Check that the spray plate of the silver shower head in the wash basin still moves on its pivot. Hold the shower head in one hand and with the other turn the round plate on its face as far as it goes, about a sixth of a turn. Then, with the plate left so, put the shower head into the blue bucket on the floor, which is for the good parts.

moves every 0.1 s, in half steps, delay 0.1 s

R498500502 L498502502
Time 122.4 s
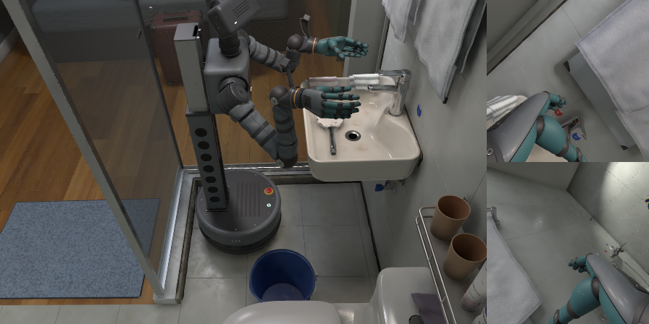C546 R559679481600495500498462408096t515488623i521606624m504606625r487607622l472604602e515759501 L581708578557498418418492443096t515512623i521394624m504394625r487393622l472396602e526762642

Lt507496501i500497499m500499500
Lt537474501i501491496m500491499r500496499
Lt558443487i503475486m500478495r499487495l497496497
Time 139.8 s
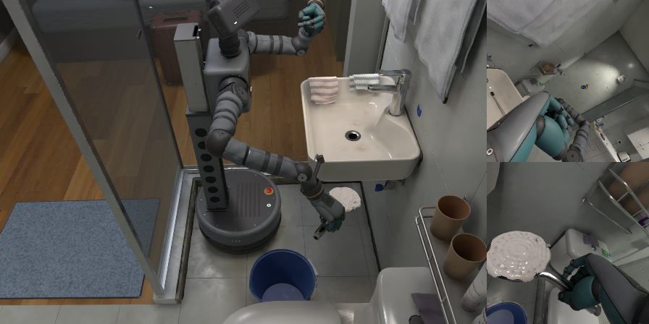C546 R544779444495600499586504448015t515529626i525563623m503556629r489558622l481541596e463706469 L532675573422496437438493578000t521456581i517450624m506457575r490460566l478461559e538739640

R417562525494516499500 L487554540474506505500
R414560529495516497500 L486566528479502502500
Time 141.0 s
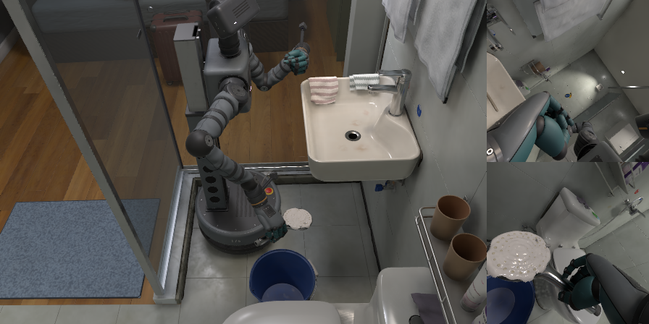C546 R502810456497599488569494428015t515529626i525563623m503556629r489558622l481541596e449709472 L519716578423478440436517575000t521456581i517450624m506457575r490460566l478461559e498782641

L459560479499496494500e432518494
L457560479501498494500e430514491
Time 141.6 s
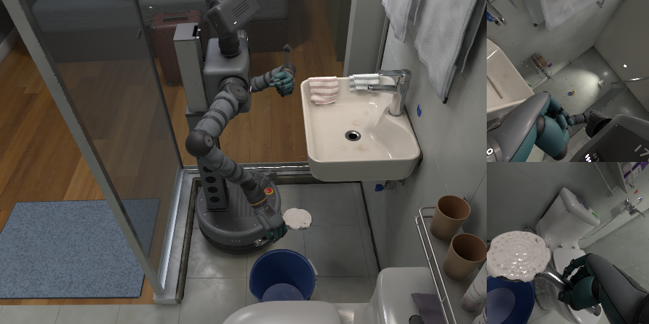C546 R502810456497599488569494428015t515529626i525563623m503556629r489558622l481541596e449709472 L505735570424482437435521573000t521456581i517450624m506457575r490460566l478461559e475786640

L472528488e468494516
Re493504503 L483518494500500498500e484496517
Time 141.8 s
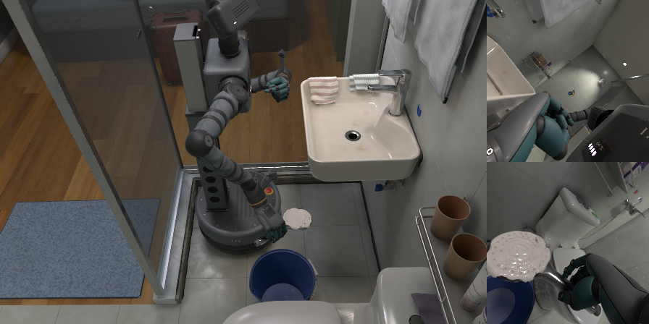C546 R502810456497599488569494428015t515529626i525563623m503556629r489558622l481541596e449709472 L501740568424483437435522572000t521456581i517450624m506457575r490460566l478461559e468786641

L492510498e496498511
hold
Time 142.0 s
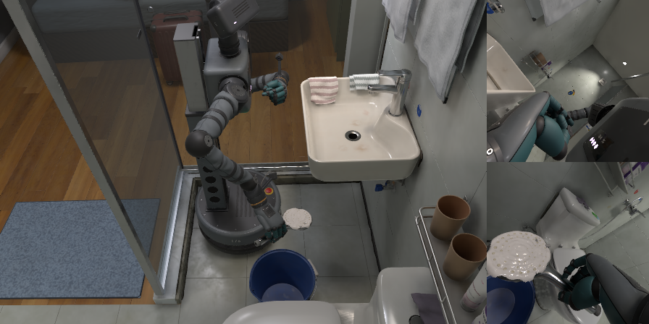C546 R502811456497599488569494428015t515529626i525563623m503556629r489558622l481541596e449710472 L499742567424484437435523572000t521456581i517450624m506457575r490460566l478461559e466785643

hold
hold
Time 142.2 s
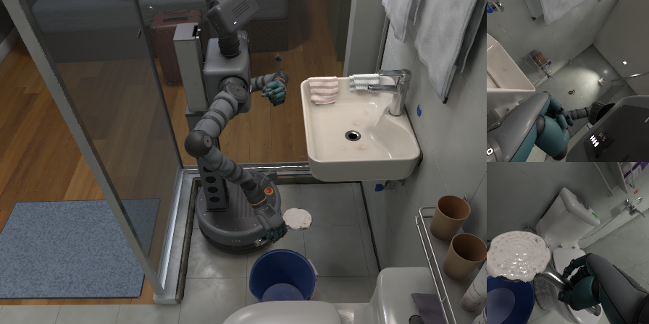C546 R502810456497599488569494428015t515529626i525563623m503556629r489558622l481541596e448710472 L499742567424484437435523572000t521456581i517450624m506457575r490460566l478461559e466785643

hold
hold
L501502504
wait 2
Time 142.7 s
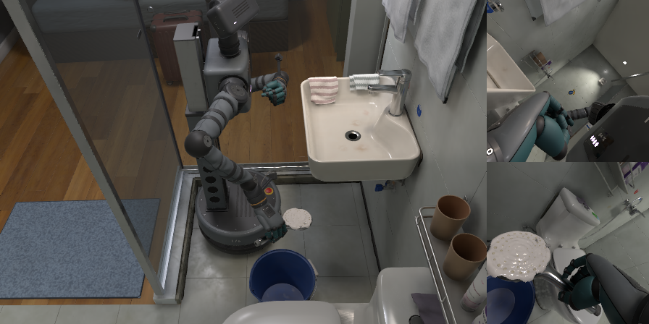C546 R502810456497599488569494428015t515529626i525563623m503556629r489558622l481541596e448710472 L499742567424484437435523572000t521456581i517450624m506457575r490460566l478461559e467785643

hold
R500502502 L500504500
R500508502e498508500 L500510502e500510500
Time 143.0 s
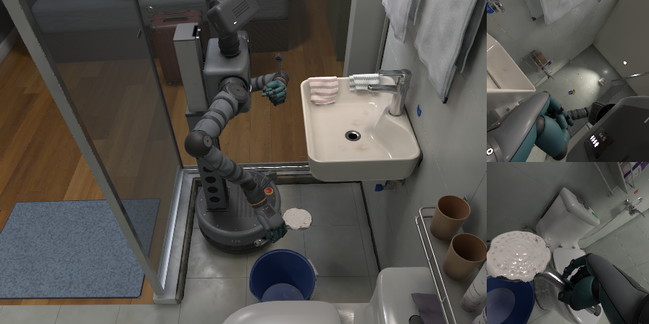C546 R502810456497599488569494428015t515529626i525563623m503556629r489558622l481541596e448710472 L499742568424484437435523572000t521456581i517450624m506457575r490460566l478461559e467785643

R500518502e498518502 L498520502e500520500
R500526502e498526502 L498528502e500528500
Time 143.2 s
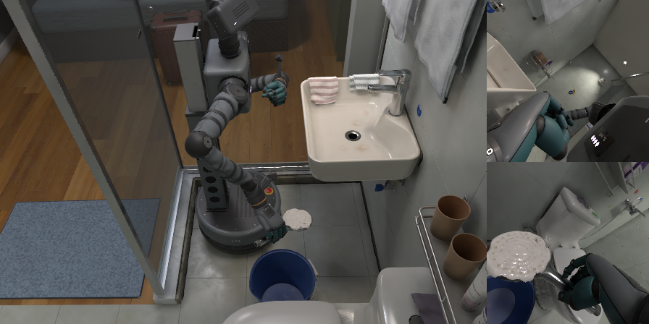C546 R502812456497599488569494428015t515529626i525563623m503556629r489558622l481541596e448711472 L499743568424484437435523572000t521456581i517450624m506457575r490460566l478461559e467786643

R500534502e498534502 L500536502e500536500
R500542500e500542500 L500544502e500540500
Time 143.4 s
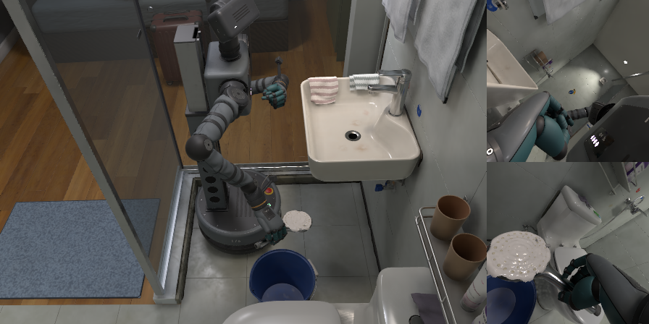C546 R502815457497599488569494428015t515529626i525563623m503556629r489558622l481541596e448714472 L499747567424484437435523572000t521456581i517450624m506457575r490460566l478461559e466789643

R500550500e502546498 L500550502e496542501
R500550502e505546497 L500552502e496540501
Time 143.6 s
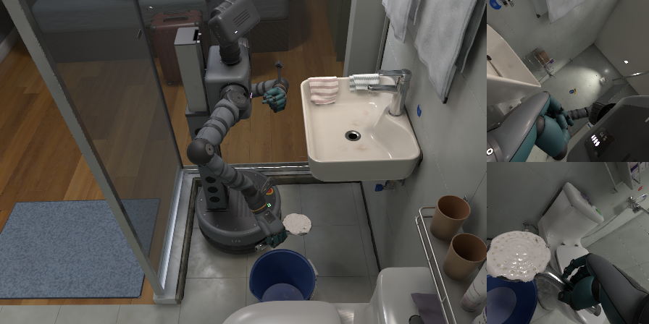C546 R502820456497599488569494428015t515529626i525563623m503556629r489558622l481541596e449718472 L499752567424484437435523572000t521456581i517450624m506457575r490460566l478461559e466793643

R500544502e502542500 L500546502e498540500
R498538502498500500500e498538502 L500542502e500540500
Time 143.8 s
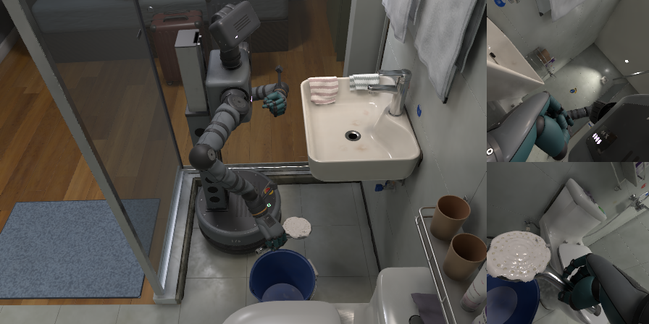C546 R502826457497599488569494428015t515529626i525563623m503556629r489558622l481541596e449724472 L499757568424484437435523572000t521456581i517450624m506457575r490460566l478461559e466798643

R498540502e498540502 L500542502e500540500
R500542502e498540500 L500542500e500540500
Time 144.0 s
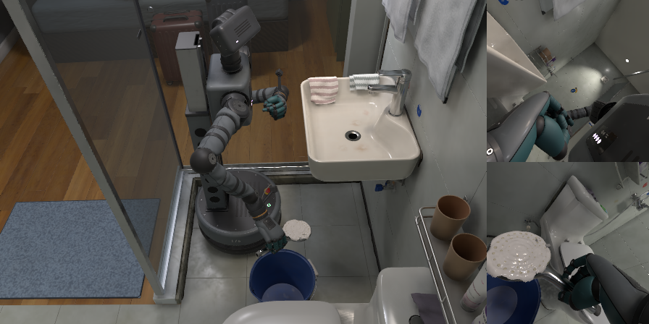C546 R502830456497599488569493428015t515529626i525563623m503556629r489558622l481541596e449728472 L499762568424484437435523572000t521456581i517450624m506457575r490460566l478461559e466802643

R500538500e498538502 L500540500e502540500
R500540500e498538502 L500542502e500540502
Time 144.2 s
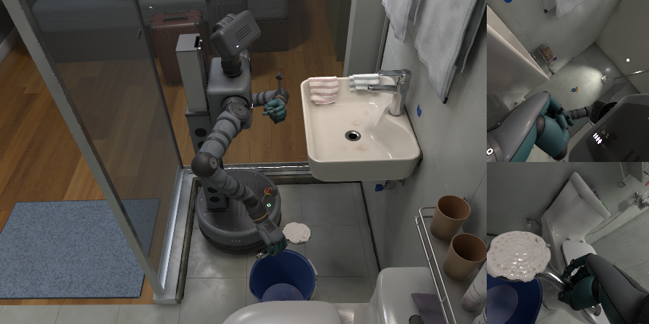C546 R502835456497599487569493428015t515529626i525563623m503556629r489558622l481541596e449733471 L499766567424484437435523572000t521456581i517450624m506457575r490460566l478461559e466806643

R500540502e498538502 L500542502e500540502
R500538502e498538502 L500540502e500540500
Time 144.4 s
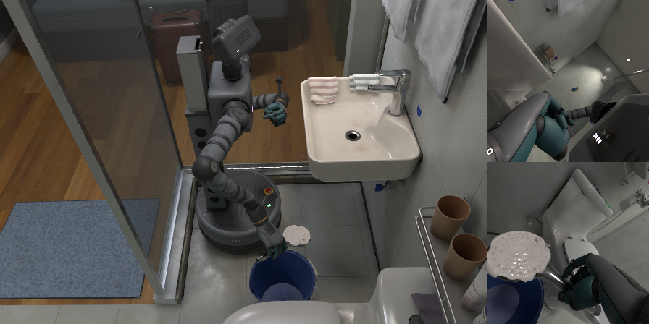C546 R502839456497599488569493428015t515529626i525563623m503556629r489558622l481541596e449737472 L499771567424484437435523572000t521456581i517450624m506457575r490460566l478461559e466811643

R500536502e496536501 L500538502e502540500
R500540502e498538502 L500542502e500540500
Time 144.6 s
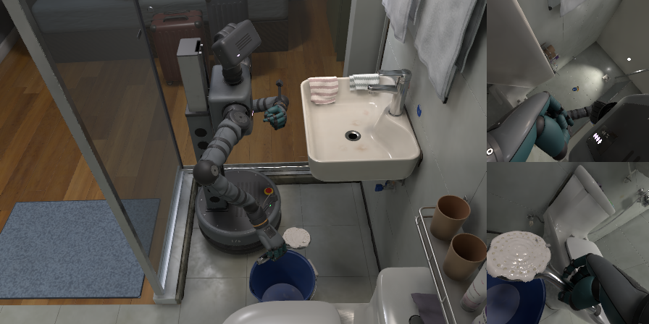C546 R502843456497599487569493428015t515529626i525563623m503556629r489558622l481541596e449741472 L499775567424484437435523572000t521456581i517450624m506457575r490460566l478461559e466815643

R500540502e498538502 L500542502e500540500
R500538500e498538502 L500540502e500540500
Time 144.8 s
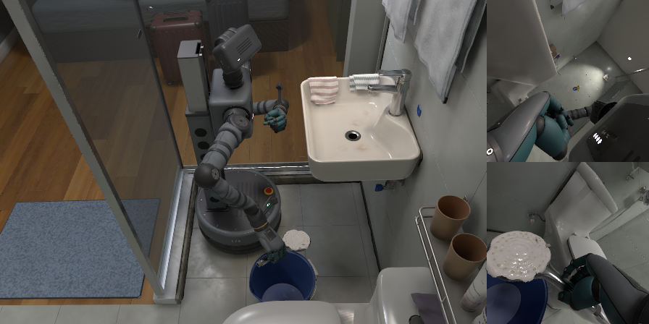C546 R502848457497599488569493428015t515529626i525563623m503556629r489558622l481541596e449746472 L499779568424484437435523572000t521456581i517450624m506457575r490460566l478461559e466819643

R500540500e498538502 L498540502e500540500
R498542502e500540500 L498542500e500540500
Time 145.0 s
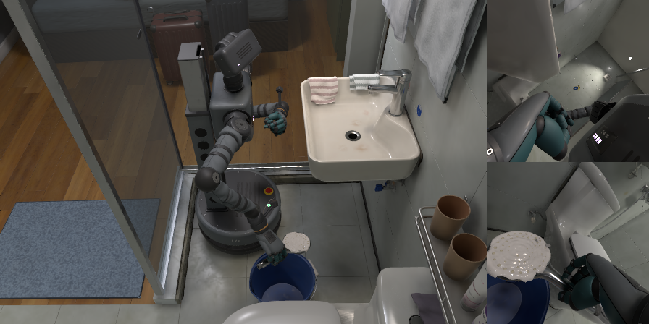C546 R502852456497599487569493428015t515529626i525563623m503556629r489558622l481541596e449750472 L499783568424484437435523572000t521456581i517450624m506457575r490460566l478461559e466824643

R500538502e498538502 L500540500e502540500
R500538502e498536502 L500540502e502540500
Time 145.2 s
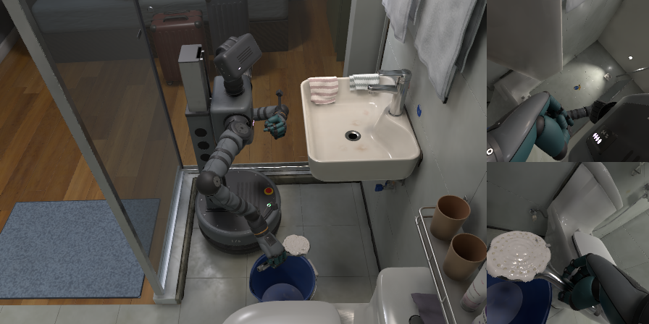C546 R502856456497599487569493428015t515529626i525563623m503556629r489558622l481541596e450754472 L499788567424484437435523572000t521456581i517450624m506457575r490460566l478461559e466828643

R500540500e498540502 L500542502e500540500
R500540500e498538502 L500542502e500540500
